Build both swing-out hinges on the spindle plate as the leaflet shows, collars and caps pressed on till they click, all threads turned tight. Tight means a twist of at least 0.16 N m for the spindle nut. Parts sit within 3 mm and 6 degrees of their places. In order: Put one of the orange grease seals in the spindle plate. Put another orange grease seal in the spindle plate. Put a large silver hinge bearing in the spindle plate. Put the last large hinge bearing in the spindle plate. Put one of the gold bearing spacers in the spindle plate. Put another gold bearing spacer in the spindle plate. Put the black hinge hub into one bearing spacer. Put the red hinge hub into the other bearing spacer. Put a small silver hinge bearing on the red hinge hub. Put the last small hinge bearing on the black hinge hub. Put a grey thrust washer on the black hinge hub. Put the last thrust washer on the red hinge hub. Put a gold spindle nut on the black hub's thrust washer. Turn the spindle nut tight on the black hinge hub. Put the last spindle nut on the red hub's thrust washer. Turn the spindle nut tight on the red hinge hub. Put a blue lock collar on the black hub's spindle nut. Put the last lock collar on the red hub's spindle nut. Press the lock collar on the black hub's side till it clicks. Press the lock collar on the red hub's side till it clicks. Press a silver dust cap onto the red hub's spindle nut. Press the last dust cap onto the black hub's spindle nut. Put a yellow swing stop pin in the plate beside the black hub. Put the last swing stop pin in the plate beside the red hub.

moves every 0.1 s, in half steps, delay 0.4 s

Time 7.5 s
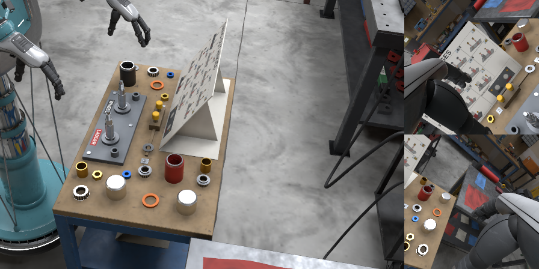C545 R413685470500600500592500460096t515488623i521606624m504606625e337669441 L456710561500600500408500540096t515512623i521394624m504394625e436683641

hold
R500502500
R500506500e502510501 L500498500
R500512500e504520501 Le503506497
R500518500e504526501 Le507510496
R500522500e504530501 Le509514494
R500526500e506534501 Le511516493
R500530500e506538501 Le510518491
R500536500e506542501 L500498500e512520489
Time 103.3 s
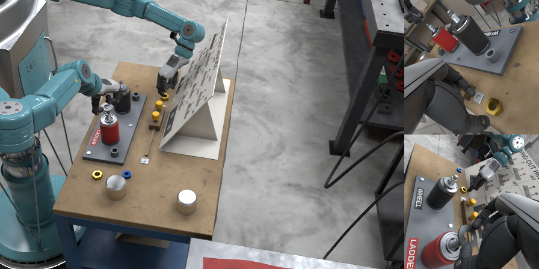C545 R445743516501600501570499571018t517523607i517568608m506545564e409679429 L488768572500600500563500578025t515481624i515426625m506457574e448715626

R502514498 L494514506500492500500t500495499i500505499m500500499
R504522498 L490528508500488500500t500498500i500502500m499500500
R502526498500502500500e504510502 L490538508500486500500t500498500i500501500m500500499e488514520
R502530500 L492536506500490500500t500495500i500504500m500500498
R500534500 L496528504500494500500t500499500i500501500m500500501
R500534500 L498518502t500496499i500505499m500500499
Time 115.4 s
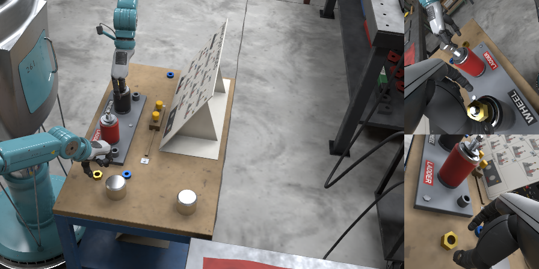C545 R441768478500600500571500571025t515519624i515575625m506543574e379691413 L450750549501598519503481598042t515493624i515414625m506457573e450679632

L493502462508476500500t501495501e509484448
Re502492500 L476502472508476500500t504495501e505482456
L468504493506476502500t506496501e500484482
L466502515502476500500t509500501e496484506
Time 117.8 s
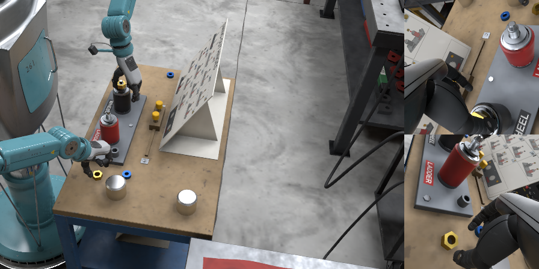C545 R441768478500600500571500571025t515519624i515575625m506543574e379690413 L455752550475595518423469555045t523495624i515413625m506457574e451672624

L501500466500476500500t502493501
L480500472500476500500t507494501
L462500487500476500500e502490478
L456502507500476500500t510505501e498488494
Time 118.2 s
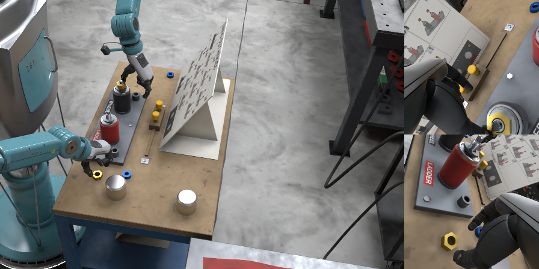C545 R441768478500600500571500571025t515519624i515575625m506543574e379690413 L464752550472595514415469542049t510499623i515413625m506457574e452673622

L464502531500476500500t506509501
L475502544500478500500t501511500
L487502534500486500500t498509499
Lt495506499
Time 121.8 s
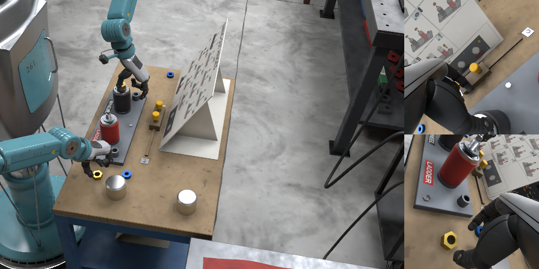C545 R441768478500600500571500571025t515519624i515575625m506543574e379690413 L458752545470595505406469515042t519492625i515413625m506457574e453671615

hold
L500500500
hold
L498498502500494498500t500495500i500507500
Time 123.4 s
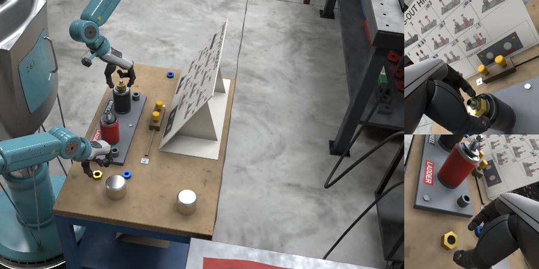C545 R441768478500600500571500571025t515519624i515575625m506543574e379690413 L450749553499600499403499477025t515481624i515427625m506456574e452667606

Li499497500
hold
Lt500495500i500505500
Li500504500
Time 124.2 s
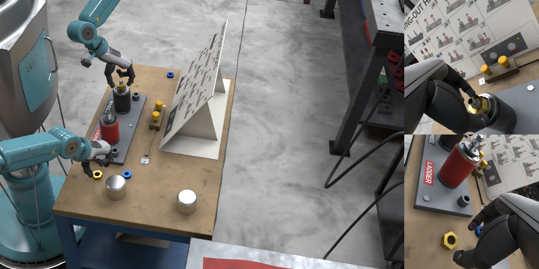C545 R441768478500600500571500571025t515519624i515575625m506543574e379690413 L450749553499600500403499475018t515476624i515430625m506456574e452667606

Lt499496500i500499500
Lt501489497i502512497m500500499
Lt503476491i504525491m500500497
Lt504467485i506535485
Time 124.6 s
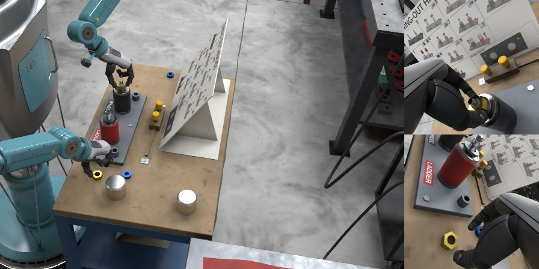C545 R441768478500600500571500571025t515519624i515575625m506543574e379690413 L450749553499600500403499475012t515471625i515432625m506456574e452667606

L500500500500514500500m500500497
L500500500500542500500t504467485i506534485m500500497e494486530
L500500500500566500500m500500497
L500500498500580500500m500500497
L500500498500586500500e483490586
L500500496500590500500t499468485m500500497
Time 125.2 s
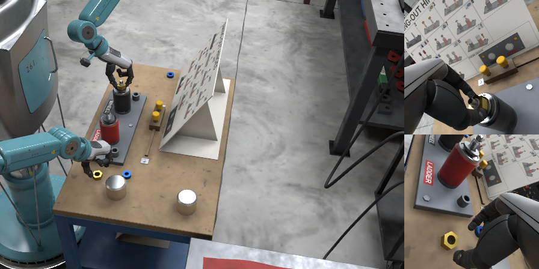C545 R441768478500600500571500571025t515519624i515575625m506543574e379690413 L450749553499600500401499488009t517469624i515434625m507456570e452666609

L500500496500586502500
L498500496498578502500m500500497e477510576
L498500496498558500500
L496500494498530500500t494468486m500499498
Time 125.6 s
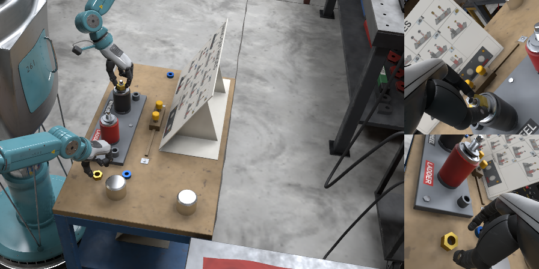C545 R441768478500600500571500571025t515519624i515575625m506543574e379690413 L450749554500600501411499546009t521469624i515434625m507456567e448664625

hold
hold
hold
Lt494474490i505528488m500500499
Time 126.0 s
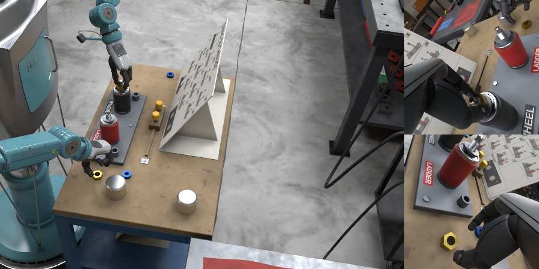C545 R441768478500600500571500571025t515519624i515575625m506543574e379690413 L451749554501600501436500577008t524469624i515434625m507456564e445665636

Lt493478493i504524493m500501503
Lt493495500i502503501m499504519
Lt490522503i501480503m498485550
Lt494535500i504468500m496453556
Lt496538498i505467498m498436540
Lt499525496i504477496
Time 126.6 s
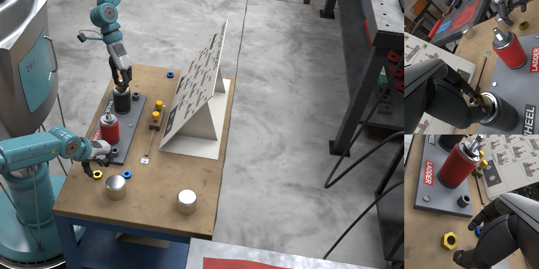C545 R441768478500600500571500571025t515519624i515575625m506543574e379690413 L451749553500600500437500577009t523470625i515434626m507458569e445665636

L500502500t499513497m501474501
hold
hold
Lm500499500
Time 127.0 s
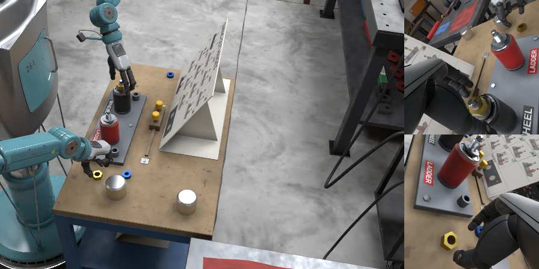C545 R441768478500600500571500571025t515519624i515575625m506543574e379690413 L450749553500600500437500578092t515507624i520398625m503402626e445665635

R500502500 L500496500t500497501i500503501m500503500
R494514506 L502476502500502500500t500492502i500509501m500509501e490486512
R490526510 L506456508500508500500t500489501i500511500m500512500e478482528
R490534510 L525464532500516500500t500488501i500510500m500512500e465496557
R494536508 L547488559500524502500t500489500i500509500m500511500e459524579
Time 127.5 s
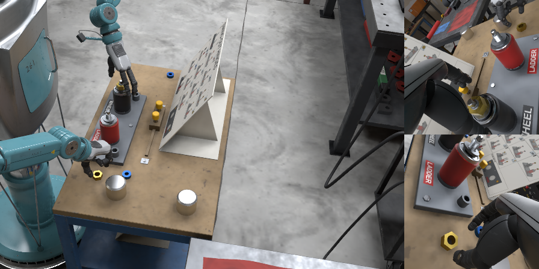C545 R441768478500600500571500571025t515519624i515575625m506543574e379690413 L450749553500600500437500578096t515512623i521396625m504394625e445664635

R496528504 L561516575500530502500t500490500i500511500m500512500e459548587
R498518502 L563538581500534500500t500490500i500510500m500512500e465556569
R500510500 L563546579500536498500t500490500i500510500m500512500e471562556
L561542575500536498500t500490500i500504500m500505500e475570542
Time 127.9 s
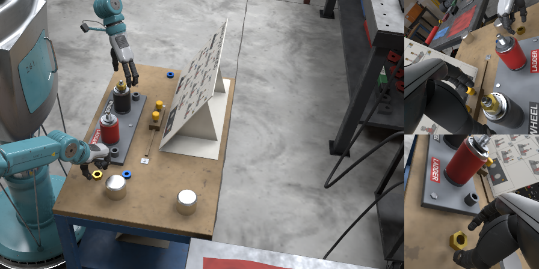C545 R439775479500600500571500571025t515519624i515575625m506543574e381693414 L455742559499600500446499584074t515498625i521410626m504409625e438664646

L561544577500536500500t500491500i500505500m500505500e486566528
L561546579500536500500t500500499m500502500
L563546579500538498500t501490498i500511498m500507499
Ri499501500 L563546581502538498500t500498500i500503500m500502500
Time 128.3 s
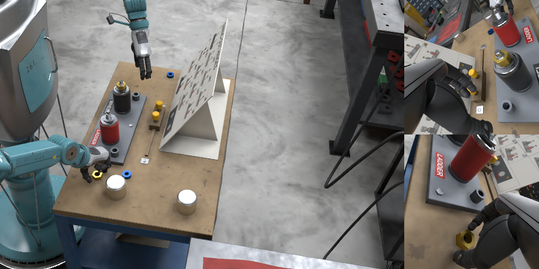C545 R439777480500600500571500571025t515519624i516574625m506543574e382694414 L468750576499600500467500595049t515486625i521422626m505423625e432678659

L563546579502536498500t501490499i500506499m500503499
L561542573500534498500t500502501i501497501m500498501
Ri500500501 L549534559500528498500m500499500
L535526543500520498500
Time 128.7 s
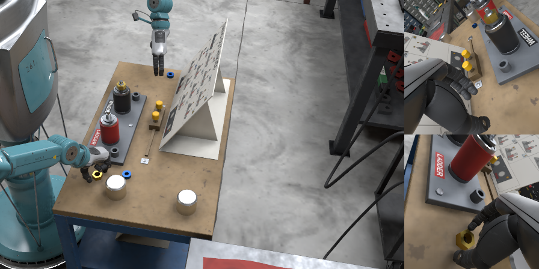C545 R439777480500600500571500571025t515519624i515575625m506543574e382694414 L481760593499600500493500600035t515478624i521430625m505428625e432689660

L520514524502512498500e516506480
hold
Ri500501500
R500502500500500500500 L502500500
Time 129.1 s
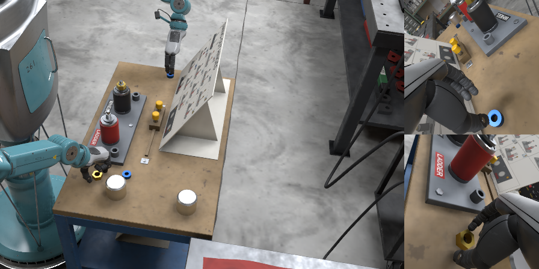C545 R439777480500600500571500571025t515519624i515574626m506543574e382694414 L492768605500600499513501599038t515480625i521427626m505427625e437696654

hold
hold
Rt500504500i500495500
Rt500505500i500494499
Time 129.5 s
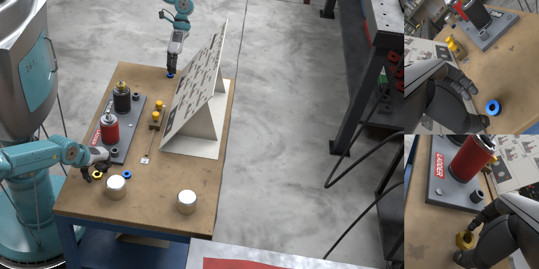C545 R439777480500600500571500571025t515519624i515574626m506543574e382694414 L492768606500600500516500599038t515480625i522427626m505427625e438695653

hold
Rt500504500i500494500
Rt500504500
Ri500496500
Rt500504500i500494500
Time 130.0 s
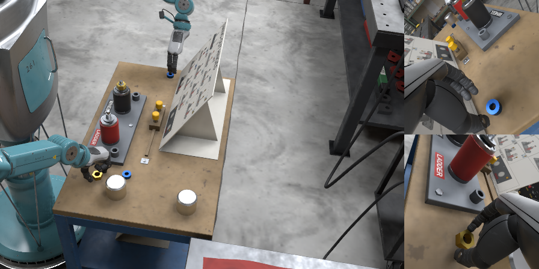C545 R439777480500600500571500571019t515523624i515570625m506543574e382694414 L493768606500600500515500599038t515480625i522427626m505427625e438695653

Rt499504500i500494500
Rt500501500i500498500
Rt500506498i501492497m500500499
Rt501512497i502487496m500500497
Rt502515496i503484495
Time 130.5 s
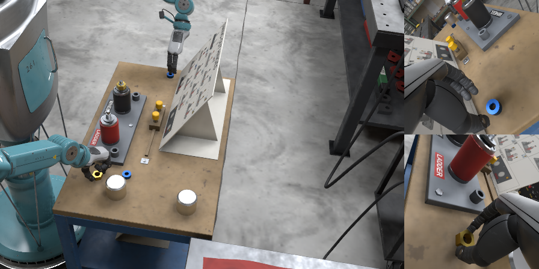C545 R439777480500600500571500571013t515527625i515566626m506543574e382694414 L493768606500600500515500599038t515480625i522427626m505427625e438695653

R500492500m500500497
R498472500t501516496i502485495m500500497
R500446502500498500500m500500497
R502418506500492500500m500500497e474480492
R504404514500486500500e484476496
R504402530500480500500m500500497
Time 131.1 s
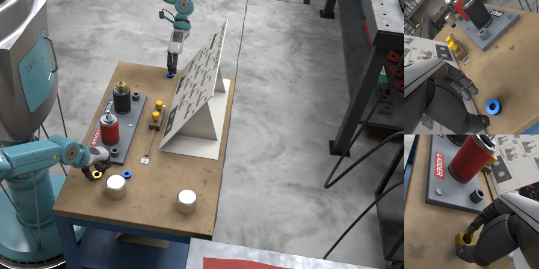C545 R439776480500600500571500571011t515527624i516564625m506543571e381693414 L493768606500600500515500599038t515480625i522427626m505427625e438695653

R507408550500478500500
R511420570500476500500m500500497
R513434582500474500500
R515446586500470502500m500501498
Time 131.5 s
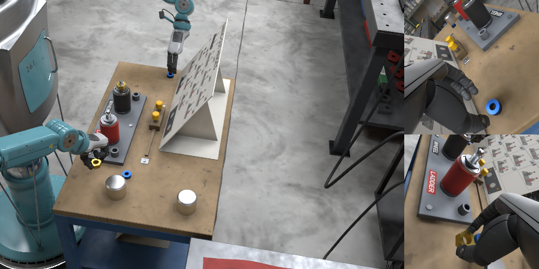C545 R440759482500600500566500576011t515527624i515564625m506544568e378688413 L493768606500600500515500599038t515480625i522427626m505427625e438695653

R515456588500468502500e589464549
R515460590500466500500e585464553
R513474580502470498500
R507506554502478500500
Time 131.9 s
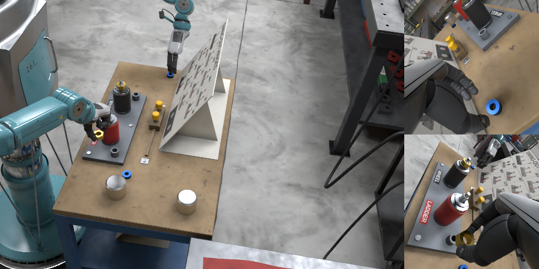C545 R442743497500600500551500586011t515527624i515564625m507544565e393681418 L493768606500600500515500599038t515480625i522427626m505427625e438695653

R504526528502486500500
R502520510
R500506502500498500500
hold
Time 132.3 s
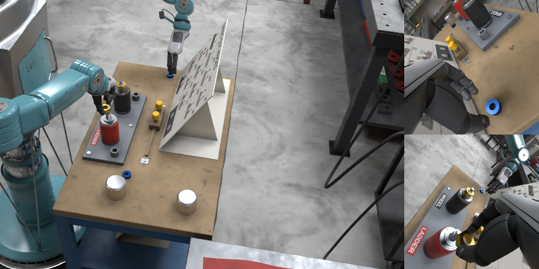C545 R445737514500600500530500595012t515527624i515564625m507545564e407676428 L493768607500600500515500599038t515480625i522427626m505427625e438695653

hold
R500512500
R500522500
R502528500
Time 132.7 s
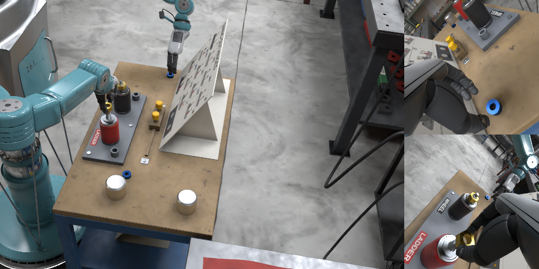C545 R445740516500600500525500597012t515527624i515564625m507545564e409678429 L493768606500600500515500599038t515480625i522427626m505427625e438695653

R502528500
R500524498
R500518498
R500510500
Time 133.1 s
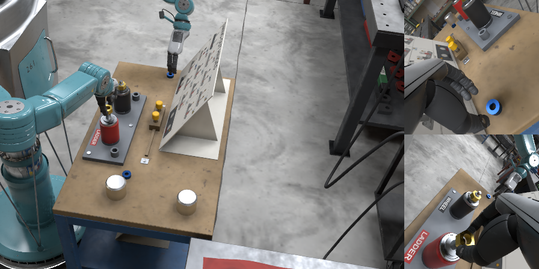C545 R445744516500600500526500597012t515527624i515564625m507545564e410680430 L493768606500600500515500599038t515480625i522427626m505427625e438695653

R500504500
hold
hold
R500502498500526500500
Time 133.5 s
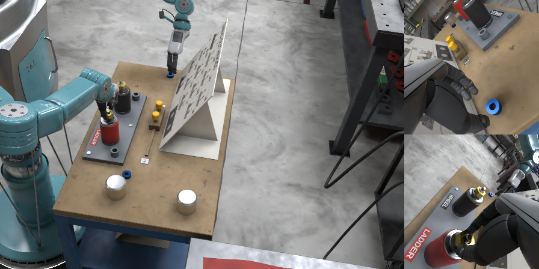C545 R445747516500600500526500597012t515528624i515564625m507545564e410682430 L493768606500600500515500599038t515480625i522427626m505427625e438695653

R500502498500552500500
R500502498500566500500
R500502498500572500500
R500502498500580500500
R502502498500586498500
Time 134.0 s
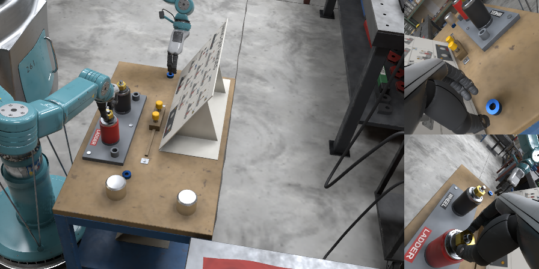C545 R445747516500600500537500593011t515528624i515564625m507545564e410680429 L493768606500600500515500599038t515480625i522427626m505427625e438695653

R502502498500588498500e543518541
R502502498500588498500
R502502500500586500500
R502502500500582500500e555516571
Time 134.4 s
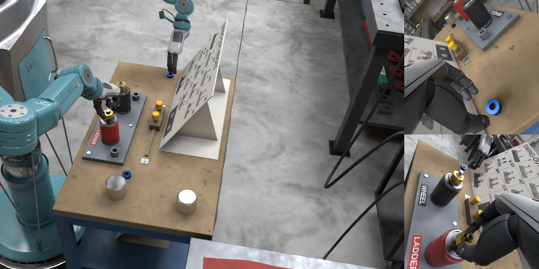C545 R445747516499600500579501561011t515528624i515565625m507545564e412684431 L493768606500600500515500599038t515480625i522427626m505427625e438695653

R502502498498574500500
R500502498498564500500t503516496m500501499e539500565
R500500500498542500500
R502500500
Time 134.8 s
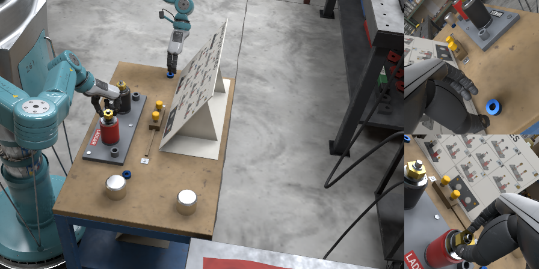C545 R445748516500600501600500504012t515528624i515564625m507545564e423687444 L493768606500600500515500599038t515480625i522427626m505427625e438695653

hold
hold
hold
Rt501509498i501492498
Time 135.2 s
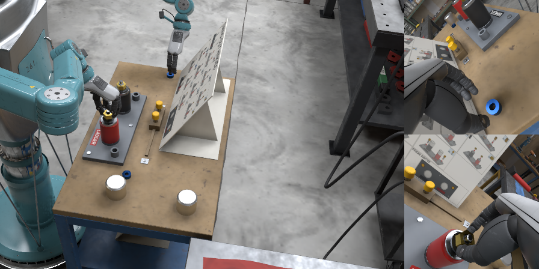C545 R445747516500600500594500466012t515527624i515564625m507545563e429687453 L493768606500600500515500599038t515480625i522427626m505427625e438695653

R500502500500498500500t500501500i500499500
Rt500499500i500501500
Rt500499500i500502500
Rt500498500i500502500
Rt500498500i500503500
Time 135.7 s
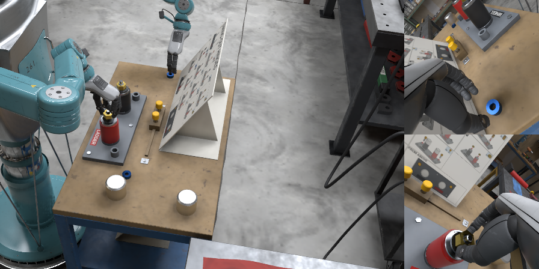C545 R445747516500600500594500466013t515526625i515564625m507546563e429687453 L493768606500600500515500599038t515480625i522427626m505427625e438695653

R504502498502500504500t501492500i500508500m500499504
R508504496504500508500t501488500i500513500m500499506
R512506496506502514500t500485500i500517500
R514508494506502518500t500488500i500514500m500500506
R514510496506500520500m500500505
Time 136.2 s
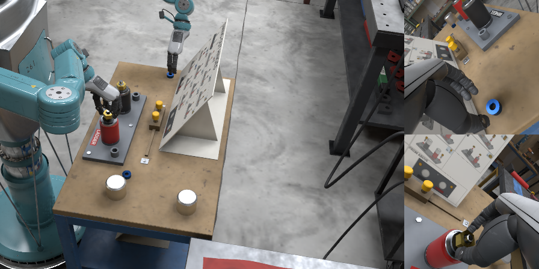C545 R445748516499600501594501467020t515522625i515569625m507545563e428688452 L493768606500600500515500599038t515480625i522427626m505427625e438695653

R512510496506498518500m500499505e492498488
R510506496506500512500
R510502500504498508500
R524504512502486508500
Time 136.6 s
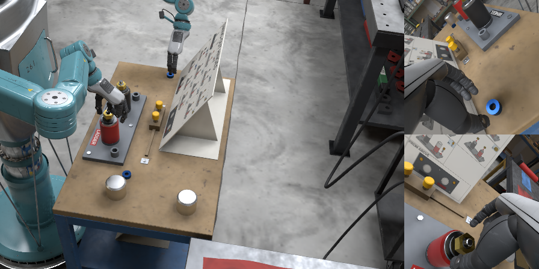C545 R448750515487599504593514466043t515507625i515586625m507544571e427689449 L493768606500600500515500599038t515480625i522427626m505427625e438695653

R542504525502474508500
R550504519502470508500
R550502503502468508500
R534504483502468508500t498506500
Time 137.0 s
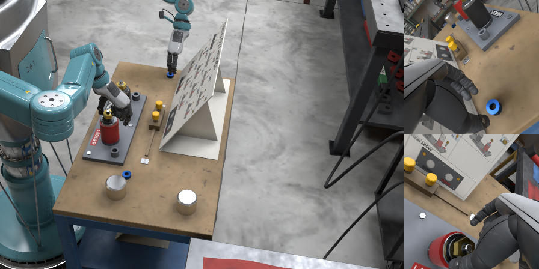C545 R450751516479598506593522470045t515506625i515587625m507543574e426688448 L493768606500600500515500599038t515480625i522427626m505427625e438695653

R514504470502468508500t496506500
R490504470500466506500t492503499
R470502480500464502500t492499499
R456502501500466500500t494495499e486496480
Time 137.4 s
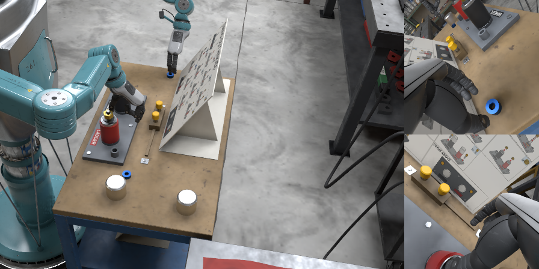C545 R459751517472596502596528492045t521505625i515587625m507543574e426689448 L493768607500600500515500599038t515480625i522427626m505427625e438695653

R454502521500466500500t497493500e498494498
R467502541500466500500t501492500
R483500554500468500500t504494500
R505500554500468500500t507497501
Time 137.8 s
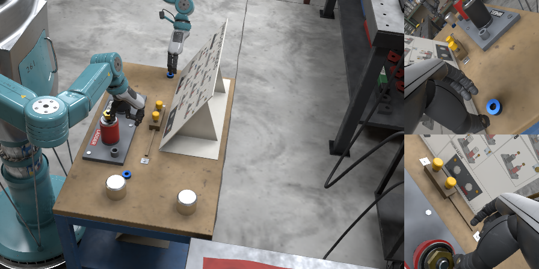C545 R455752513470595495594530515038t512513624i515587625m507543574e423689443 L493768606500600500515500599038t515480625i522427626m505427625e438695653

R525498546500468500500t509502501
R540498525500468500500t505506501
R538500501500468500500t501509501
R522500478500468500500t497509501
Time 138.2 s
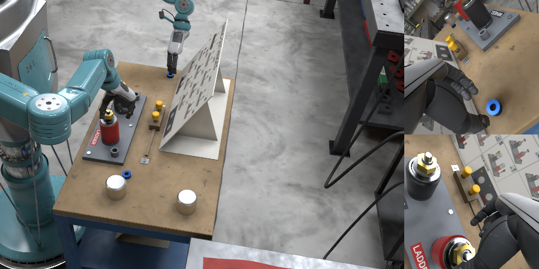C545 R450752522472595488588531537051t512499624i515587625m507543574e426689447 L492768606500600500515500599038t515480625i522427626m505427625e438695653

R505502466500466500500t493505500
R481504466500466500500t490499500
R460502477500466500500t491493499
R448502497500466500500t495489500e488496482
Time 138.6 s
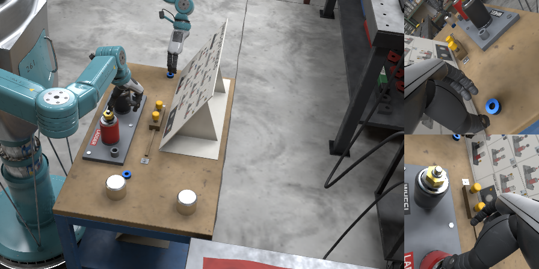C545 R457751524475595482577531556040t525510625i515587625m507543574e427689450 L493768607500600500515500599038t515480625i522427626m505427625e438695653

R448502519500466502500t499489499e502494504
R459500539500468502500t504492500
R477500550500468500500t506497500
R499498548500468500500t507502501
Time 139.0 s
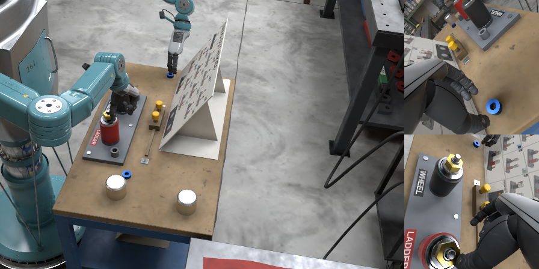C545 R451752519481595476561530573039t509511624i515587625m507543574e424690444 L493768606500600500515500599038t515480625i522427626m505427625e438695653

R521498538500468500500t503506501
R532498514500468500500t499508501
R532500491500466500500t495509500
R519502468500466500500t491505500
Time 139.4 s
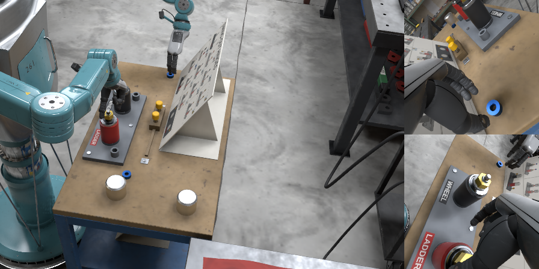C545 R446752527486595472542531585052t518498624i515587625m507543574e427690450 L492768606500600500515500599038t515480625i522427626m505427625e438695653

R499504456500466500500t489497500
R473504458498466500500t490491500
R456502469500468500500t495489500
R464500483500480500500t499490499
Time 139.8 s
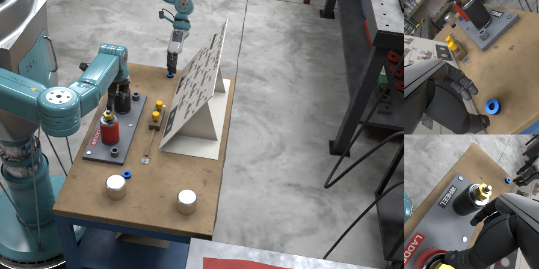C545 R451752528493595470522530593034t521516624i515587625m507543574e428691452 L493768607500600500515500599038t515480625i522427626m505427625e438695653

Rt504494500
Rt505497500
Rt505499500
Rt504501500
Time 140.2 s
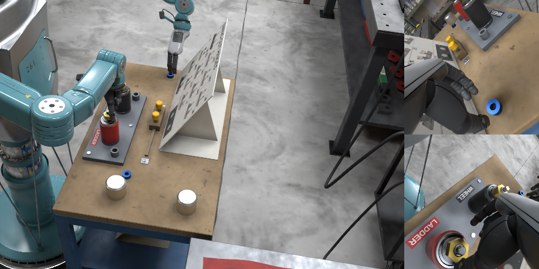C545 R446752521500595470502530595045t508505624i515587625m507543574e425692446 L493768606500600500515500599038t515480625i522427626m505427625e438695653

R492500504t503503501
R478500514t501503501
R474500528t500503501e512492518
R483500538t500505501
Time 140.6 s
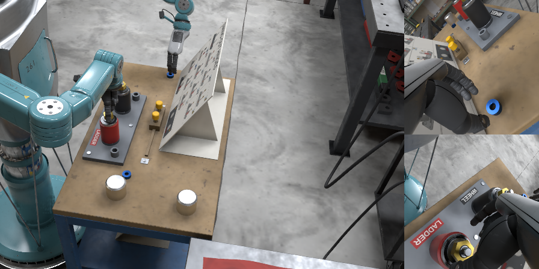C545 R445752521500595469502531595048t514503623i515587625m507543574e425692446 L493768606500600500515500599038t515480625i522427626m505427625e438695653

R503500540t500507500
R523500536t498509500
R536500521500498500500t496508500
R544500499
